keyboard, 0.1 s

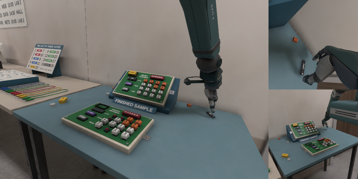R 371 225 551, 27 95 -14, 54 -3 84, 42, tips 15 7 124, 15 84 125, 6 43 74. Base. Camera 272, 2 29 96, 100 -5 0

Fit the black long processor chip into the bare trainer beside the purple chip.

> x2
